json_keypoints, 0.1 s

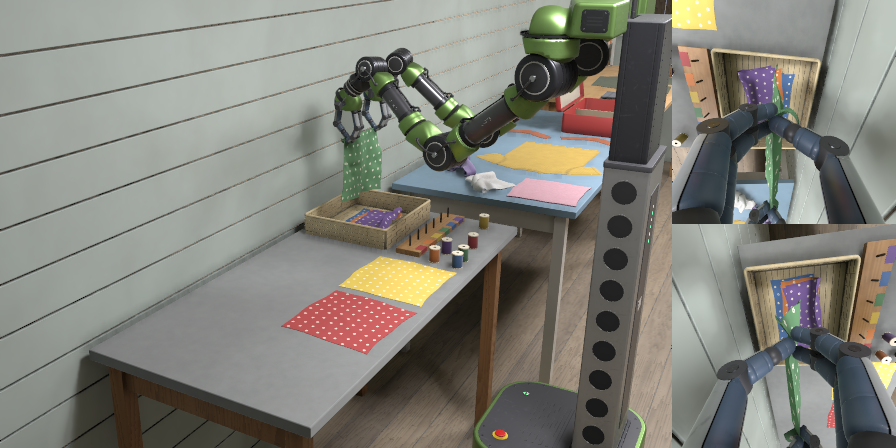R 726 -98 326, 8 0 -100, -100 0 -8, 0, tips 0 3 142, 12 15 145, -12 15 145. L 727 89 329, 8 0 -100, 100 0 8, 0, tips 0 -7 139, 12 -15 145, -12 -17 148. Base. Camera -416 2112 897, 47 -81 -35, -87 -50 -1
{"right": {"points": [716.6, -98.5, 445.9, 736.5, -98.3, 327.2, 716.5, -98.2, 325.5], "thumb": [0.0, 2.8, 141.7], "index": [11.5, 15.2, 145.1], "middle": [-11.5, 15.4, 145.1]}, "left": {"points": [716.5, 89.3, 448.2, 736.5, 89.2, 329.4, 716.6, 89.3, 327.8], "thumb": [0.0, -6.5, 138.8], "index": [11.5, -14.9, 144.6], "middle": [-11.5, -17.1, 148.4]}, "base": [0.0, 0.0, 0.000]}

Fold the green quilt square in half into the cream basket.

{"right": {"points": [716.9, -98.8, 446.2, 736.8, -99.0, 327.4, 716.8, -99.0, 325.8], "thumb": [0.0, 11.4, 136.6], "index": [11.5, 6.0, 141.7], "middle": [-11.5, 7.3, 142.3]}, "left": {"points": [716.9, 91.4, 447.5, 737.3, 91.3, 328.8, 717.3, 91.4, 327.1], "thumb": [0.0, -22.4, 127.1], "index": [11.5, 6.6, 134.8], "middle": [-11.5, -6.4, 145.3]}, "base": [-0.1, -7.9, 0.000]}
